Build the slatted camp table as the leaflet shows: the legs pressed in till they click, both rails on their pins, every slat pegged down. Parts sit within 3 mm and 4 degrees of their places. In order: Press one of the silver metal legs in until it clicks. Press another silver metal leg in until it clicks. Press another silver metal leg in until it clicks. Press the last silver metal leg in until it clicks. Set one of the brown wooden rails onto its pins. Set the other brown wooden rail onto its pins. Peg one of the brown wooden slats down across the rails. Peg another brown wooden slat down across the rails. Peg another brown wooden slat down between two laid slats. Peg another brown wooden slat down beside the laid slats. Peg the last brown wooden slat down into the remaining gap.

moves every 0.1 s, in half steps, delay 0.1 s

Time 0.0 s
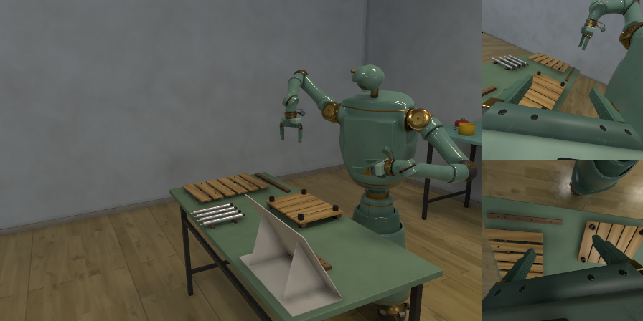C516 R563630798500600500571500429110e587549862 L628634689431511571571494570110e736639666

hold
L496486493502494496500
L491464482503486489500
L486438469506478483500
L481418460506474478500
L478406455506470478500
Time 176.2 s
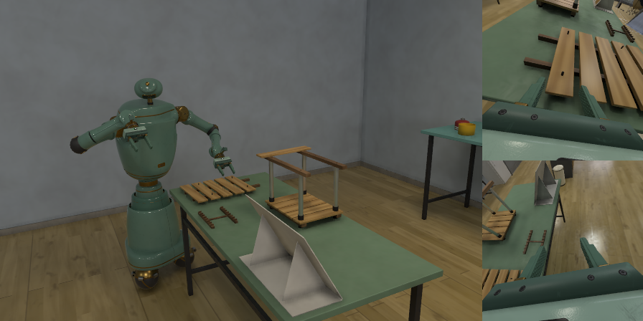C516 R378617727548560437421500439066e286615763 L475695861540549423411500454066e443646973

L503528493
L501516497
hold
hold
hold
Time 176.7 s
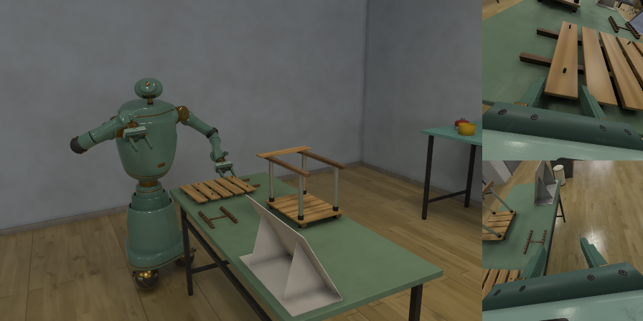C516 R378617727548560437421500439066e286615763 L476700859540549423411500454066e442651969

hold
L498500501500500500481
hold
hold
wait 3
L500480500495496503500
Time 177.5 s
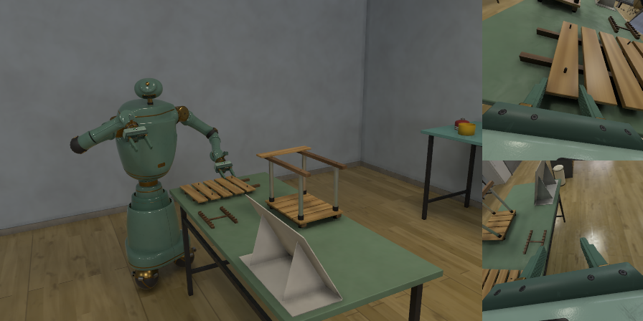C516 R378617727548560437421500439066e286615763 L476700859540549423411500454057e442651970

L502460499489490509500
L501450497480486514500
L497454495476482519500
L492450486473480521500
L488440477473480521500e469534495
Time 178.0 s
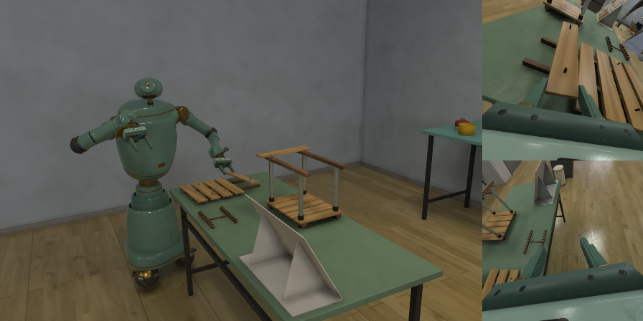C516 R378617727548560437421500439066e286615763 L475691858544544421418482445057e440651971

L482434469470482520500
L477428465470484520500
L475424461470484520500
L475422459471484522500
L474422457470486520500
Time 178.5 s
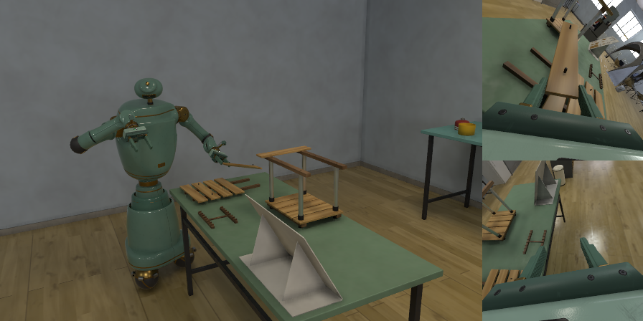C516 R378617727548560437421500439066e286615763 L470673850549533419435453441057e433661967

L473422455470486520500
L472424456470488520500
L472424456468488521500
L474426457468488521500
L474430457468490521500e457540412
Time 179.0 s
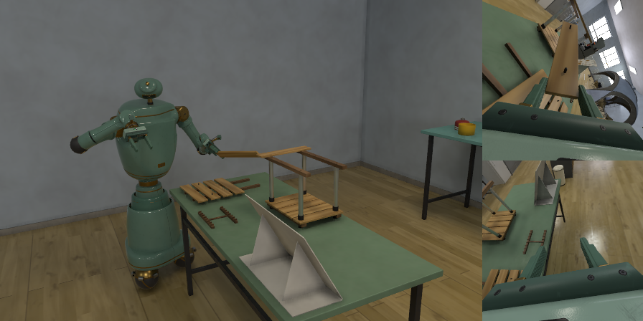C516 R378617727548560436421500439066e286615763 L463654839554522419454427450057e426674950

L475432459468490521500
L476434460468490521500
L476436460467492519500
L476440460467494519500
L479444464467494519500
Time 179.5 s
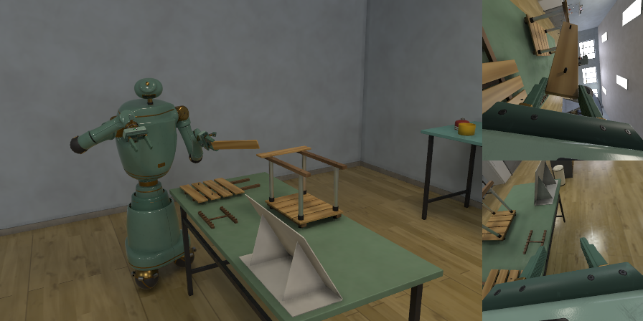C516 R378617727548560436421500439066e286615763 L457638828558510419475408470057e415681926

L480446466468494521500
L482450466467494522500
L482452466466496520500
L483456468467496519500
L485458471467496519500e480490458
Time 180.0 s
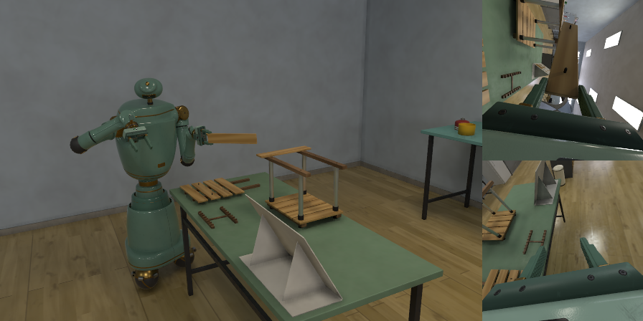C516 R378617727548560436421500439066e286615763 L453625819561499421495400498057e403681907

L487462470466498520500e501490471
L488466472466500520500e514492480
L489470474466500520500e515492482
L490472476467500519500e511492484
L490474476466502518500e501492483
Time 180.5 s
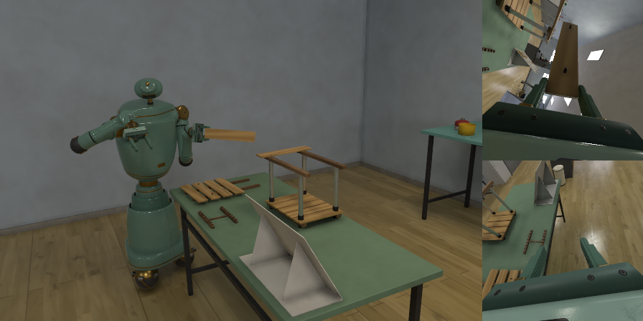C516 R378617727548560437421500439066e286615763 L450617811564488425514405528057e401678898

L492480479466502518500e502494487
L495484480466502518500e508496490
L496486481466504518500e514494492
L497488483465506519500e508496493
L498490485465506519500e503496493
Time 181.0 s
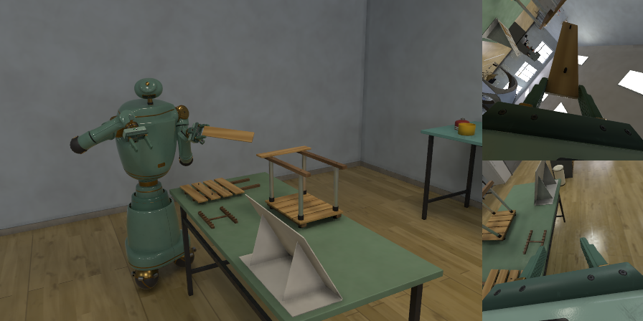C516 R378617727548560437421500439066e286615763 L449612805566476429530421554057e403677895

L500494484466506518500e506496494
L501498486466506518500e510496497
L502502487466506518500e505498497
L503502489464508517500e503498498
L503504489465508516500e502498496
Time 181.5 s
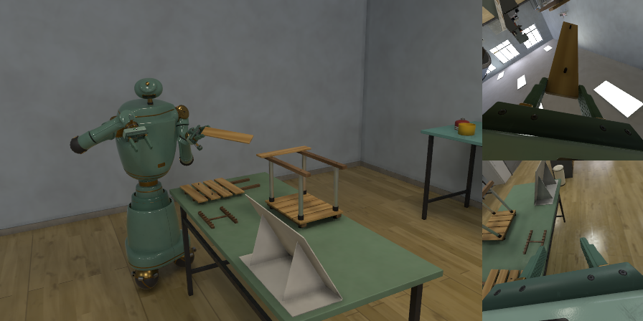C516 R378617727548560437421500439066e286615763 L449612801567466434545448573057e404676893

L506506490465508516500e508498498
L506506490465510516500e502498496
L506506490464512514500e494498494
L505504488464512514500e499496491
L502500487467512515500e517492490
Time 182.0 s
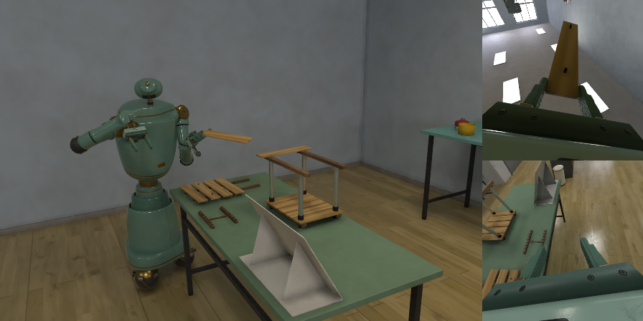C516 R378617727548560437421500439066e286615763 L451613798567455441557479580057e404675892

L499492487470510513500e520488486
L497488488477508509500
L498488492487504505500
hold
hold
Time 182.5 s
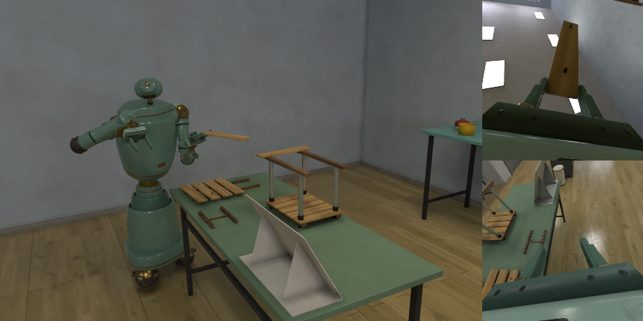C516 R378617727548560437421500439066e286615763 L451612795568450446563500578057e406673889

hold
L498498501
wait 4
Le521498504
hold
L499498503
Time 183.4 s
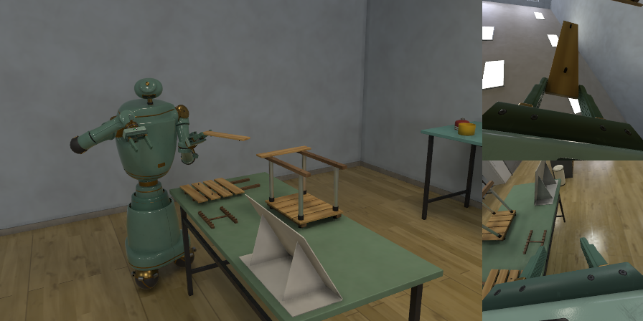C516 R378617727548560437421500439066e286615763 L450612795568450446563500578057e407673889

hold
hold
hold
B500499500
B499495503
B497487507
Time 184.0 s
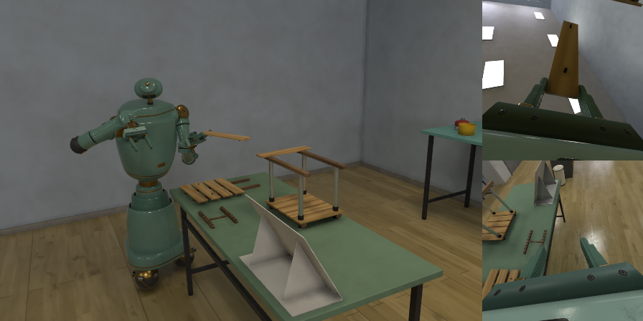C516 R378617727548560437421500439066e286615763 L450612795568450446563500578057e408673889

B496479511
B494471514
L497496499499500498500 B493464518
B492458521
B492454522
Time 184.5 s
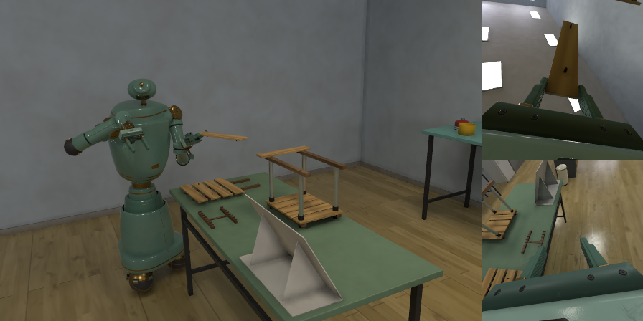C516 R375617720551560439424500435066e282615753 L444612792570450449559500581057e399673884

B491453523
B491453523
L499498503 B491455522
B492458521
B493463519
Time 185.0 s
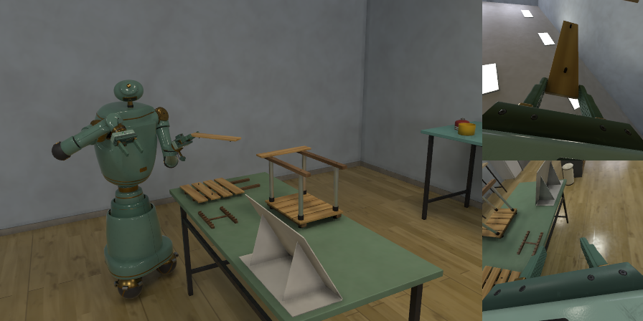C516 R371617708556560443429500429066e275615733 L434612785574450455552500585057e381673873

B495470515
B496477511
B497486506
hold
B501498502
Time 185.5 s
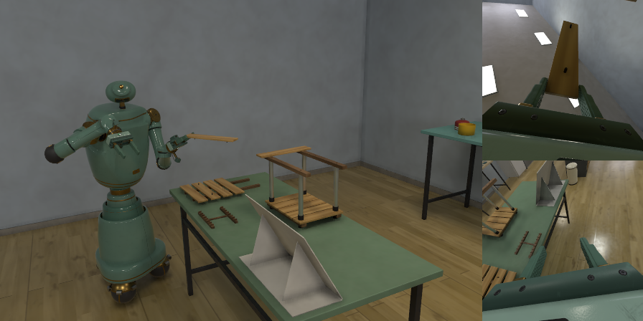C516 R369617701559560446432500426066e272615721 L429612781576450458548500588057e371673866

B502496502
B504493504
B505490505
B506488506
B508486508
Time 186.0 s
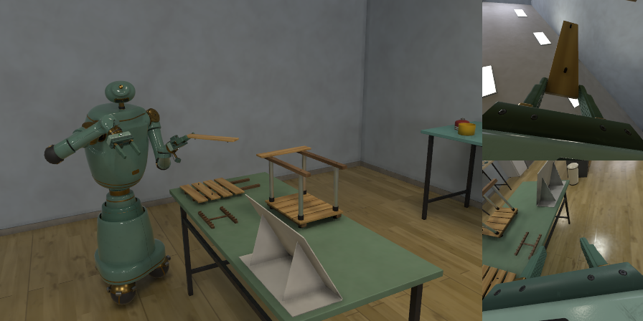C516 R371617698559560447433500426066e274615718 L430612779576450459547500588057e371673864

B510483509
B511479511
B512477512
B513474513
B514472514
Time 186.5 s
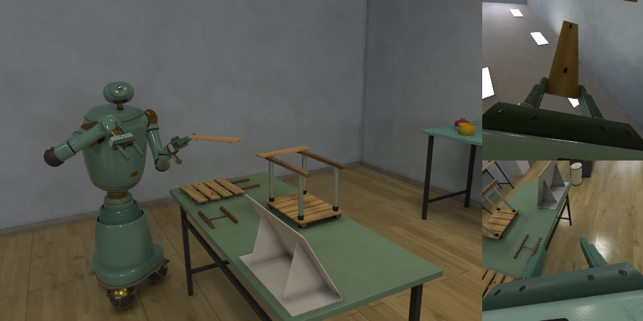C516 R377617690561560449436500423066e279615706 L432612772578450462544500590057e371673856

B516470516
B518468517
B519465518
B520463520
B521460521
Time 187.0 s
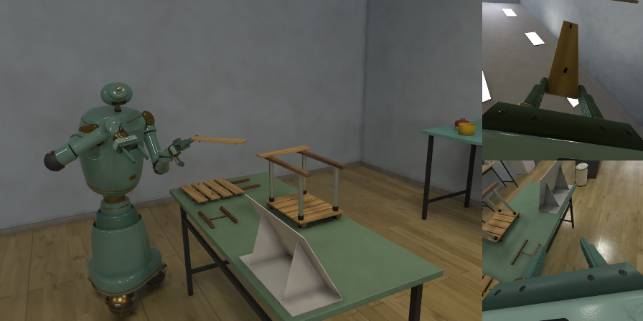C516 R387617676564560453441500419066e287615687 L437612762580450467539500592057e371673842

B522459521
B523457522
B524455524
B525453525
L500498500499500498500 B526452525
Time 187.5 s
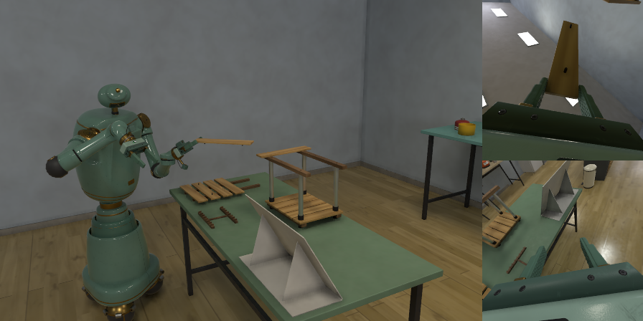C516 R401617658568560458448500415066e301615662 L445612748582450473531500595057e372673823

L499498503 B527450526
B528449527
B528448527
B529446528
B529446529
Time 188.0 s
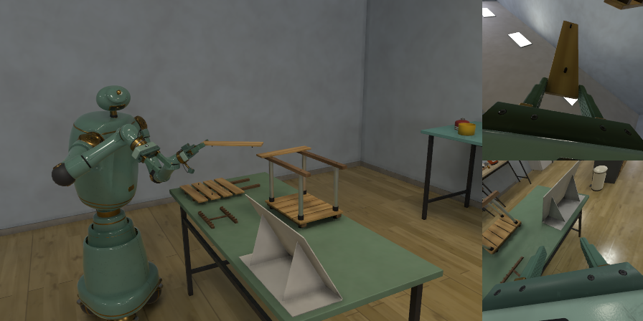C516 R420617639572560465456500410066e320615634 L455612733584450481522500598057e375673800

B530445529
B531444529
B531443529
B531442530
B531443530
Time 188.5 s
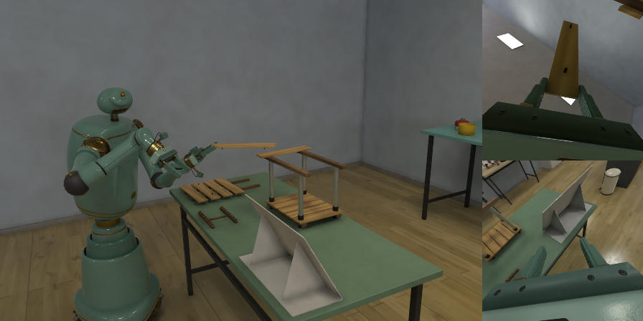C516 R444617620575560473466500406066e344615604 L468612717586450491511500599057e381673776

B532443531
B532442531
B532442531
B532441531
B531442530
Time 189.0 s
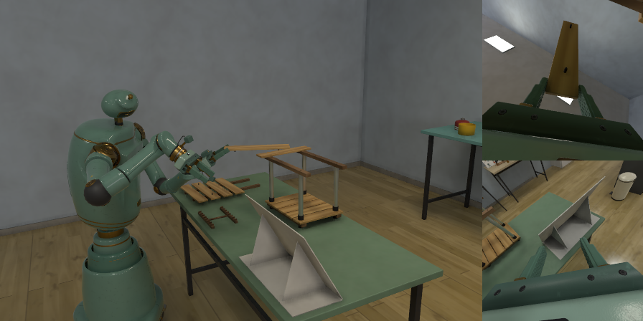C516 R470617603577560481477500403066e373615576 L483612702587450500500500600057e391673751

B531442530
B531443530
B531444529
B530445529
B530445529
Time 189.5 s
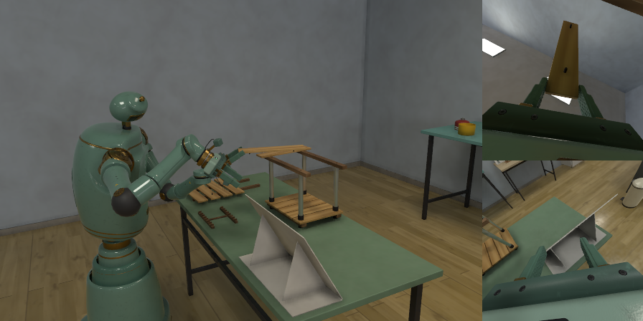C516 R497617590579560490487500401066e403615552 L500612689586450510489500599057e402673728

B529446528
B529448527
B528449527
B527450527
B526451526
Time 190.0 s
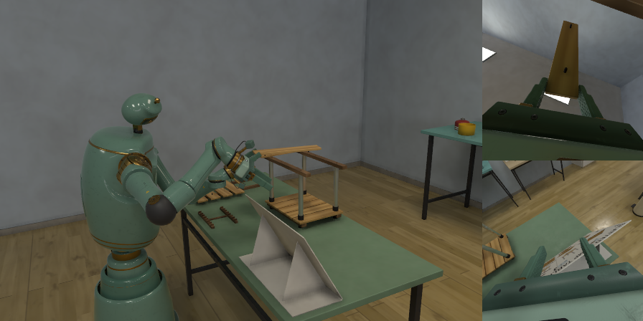C516 R524617580580560498497500400066e435615533 L516612679585450518479500598057e415673707

B526452525
B525454524
B523457522
B522458522
B521460521
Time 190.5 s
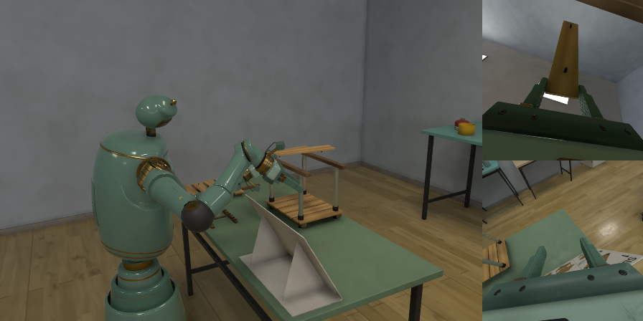C516 R547617573580560505506500400066e463615518 L531612672583450525471500596057e429673691

B521462520
B520464519
B518466517
B516469516
B515471515
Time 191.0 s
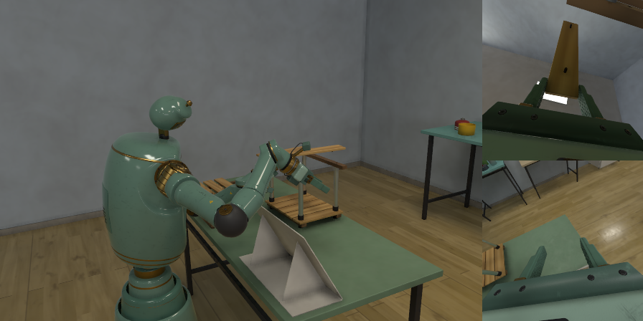C516 R566617569579560510513500401066e487615509 L544612667581450531464500593057e440673678

B514473514
B513476513
B512478512
B510481510
B508484508
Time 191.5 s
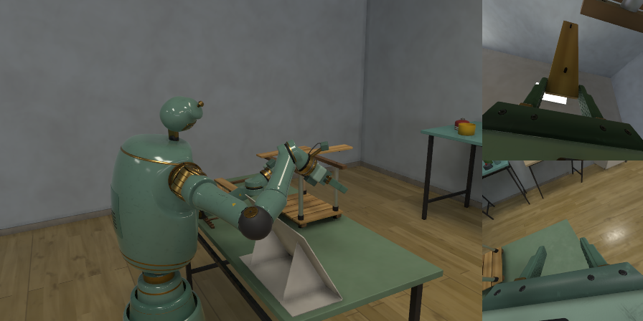C516 R579617568579560514518500402066e504615503 L552612664579450535460500591057e449673670

B507487507
B506489506
B504491504
B503494503
hold
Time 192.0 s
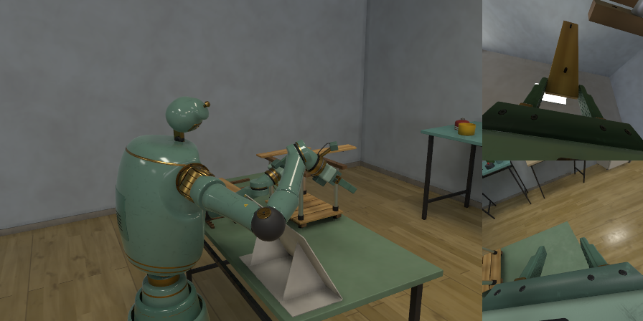C516 R586617567578560515520500402066e512615501 L556612663578450537458500591057e453673666

hold
hold
hold
hold
hold
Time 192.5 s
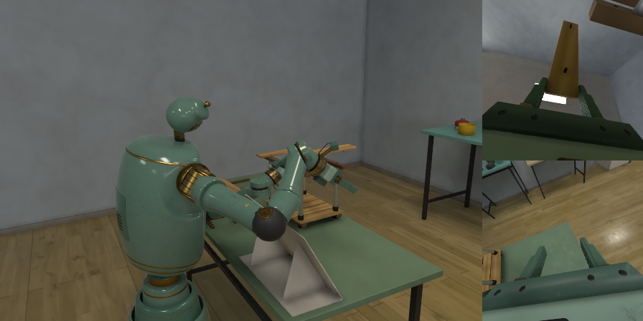C516 R586617567578560516520500402066e513615501 L556612663578450537458500591057e453673666

L500516512
L503536524
L505552539500498500500
L508556544
L504548530500498500500
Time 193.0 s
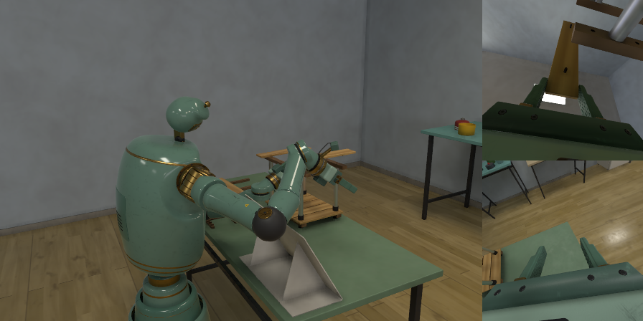C516 R586617567578560516520500402066e513615501 L557620668578450537457500590057e451674670

L501536513
L499520503
L498510501
hold
hold
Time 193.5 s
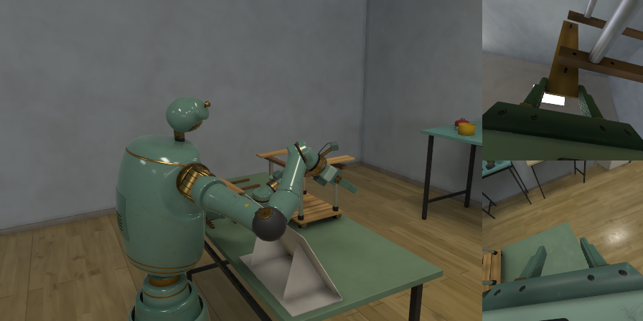C516 R586617567578560516520500402066e513615501 L558627671578450538456500590057e449675673

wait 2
L499496503501498497500
L501494506
L500492507501498497500
L500492507
hold
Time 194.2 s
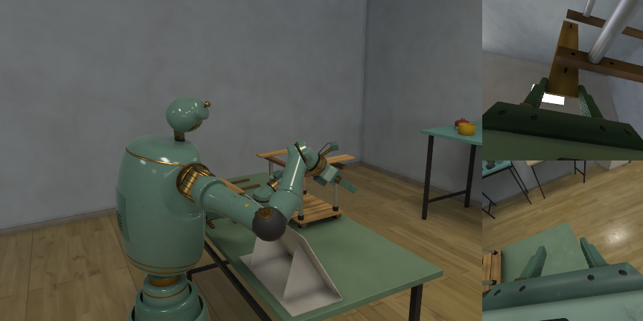C516 R586617567578560516520500402066e513615501 L558627672577450539455500590057e450675673

hold
L498498501
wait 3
L498512501501500497500
L498524501
L498524501
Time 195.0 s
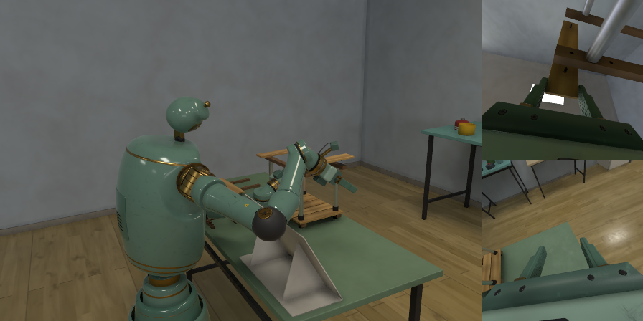C516 R586617567578560516520500402066e513615501 L558627673577449539455501589057e450675674

L499514498
L499512498
L497512499
L498514501
L498512501
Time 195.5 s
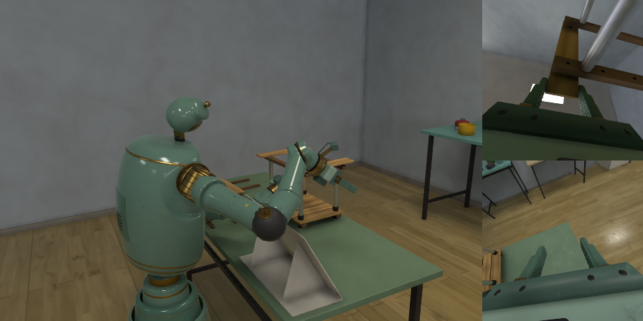C516 R586617567578560516520500402066e513615501 L558632673577449539455501589057e449675674

L500506500
hold
hold
L497500499498500501515
L497500499498500501509
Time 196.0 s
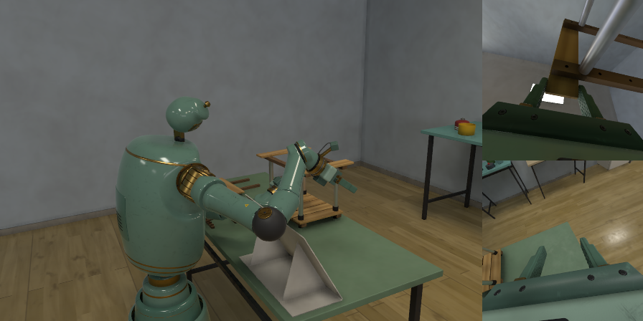C516 R586617567578560516520500402066e513615501 L558634673576449539455501589057e449675674

L498498501500500500500
hold
L500500500
hold
L496500498
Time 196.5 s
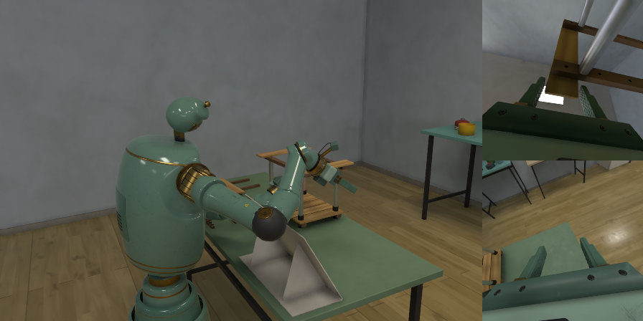C516 R586617567578560516520500402066e513615501 L558634673577449539455501589066e448675674

L479512489502500508500
L461528481507500516500
L457534479512498528500
L462528483514498536500
L467524492516498539500e451518487
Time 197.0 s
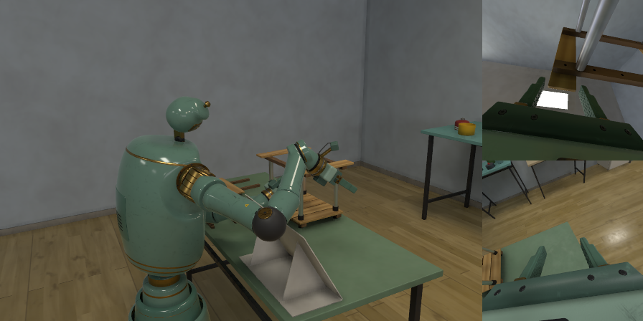C516 R586617567578560516520500402066e513615501 L552639670582456537455492589066e440679673

L469520502516498539500e458512500
L468518512516498539500
L466516518516498539500
L465518523516498542500
L465518528516498542500
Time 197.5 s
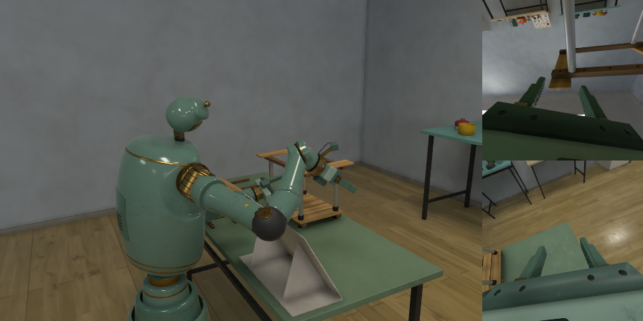C516 R586617567578560516520500402066e513615501 L543644671592483534462464585066e429682673

L462518534516498542500
L461518537515496540500
L460518538515496540500e496500516
L457518542514496543500e499500514
L455518545514498543500
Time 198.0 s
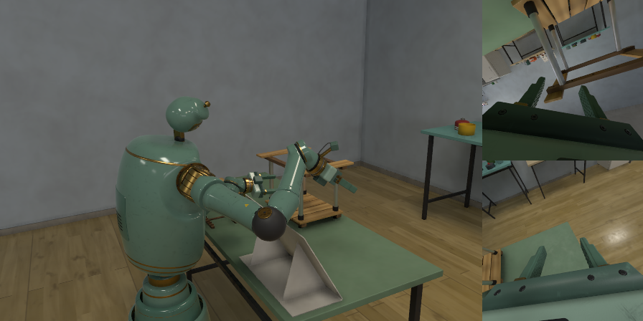C516 R586617567578560516520500402066e513615501 L534649679592512536477442578066e426683678

L457518549513496541500
L455520553513496541500
L453520554513496541500
L451522555513496541500
L450522557513494541500
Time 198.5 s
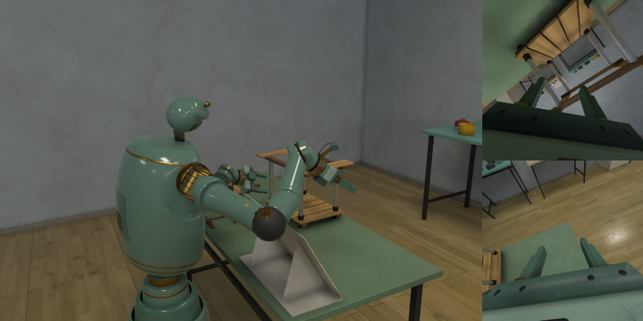C516 R586617567578560516520500402066e513615501 L522654692582541541501428570066e426683679

L450522560512494544500
L449522563512494544500
L449522563513494541500
L446522565513494541500
L446522565511494542500e519496500
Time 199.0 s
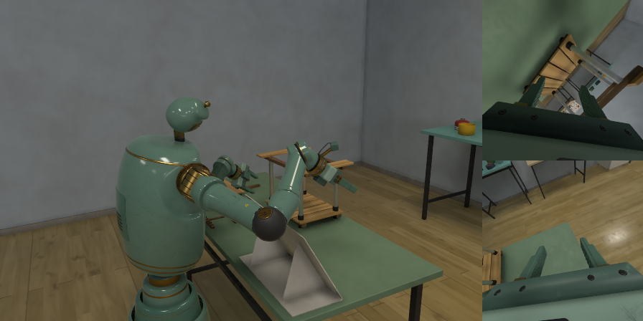C516 R586617567578560516520500402066e513615501 L508660707561562549527426561066e430682676

L446524565511496542500
L444526570512496544500
L444526570511496542500
L444524570511494542500
L441526570511494542500
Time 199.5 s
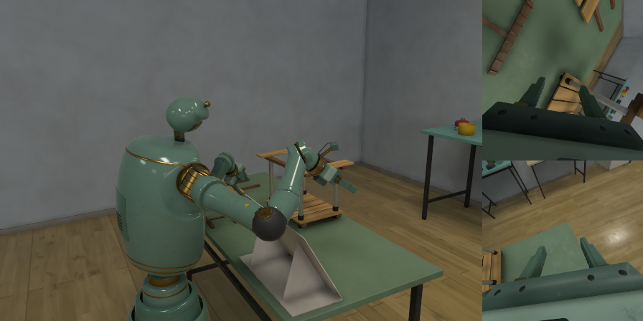C516 R586617567578560516520500402066e513615501 L494666724534575557552435555066e433681678

L441526570511496542500
L442528571513498541500
L444528570513498541500e473498541
L442528571512498544500
L442530571511498542500
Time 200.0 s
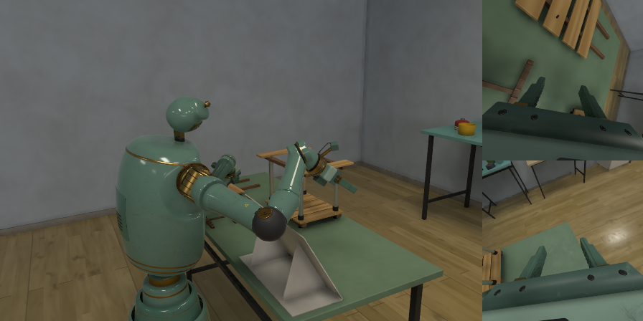C516 R586617567578560516520500402066e513615501 L480673742503576565572453550066e428681687

L444530570511498542500
L446532569510500541500
L448534568511500542500
L450536565511500542500
L456536559510500541500
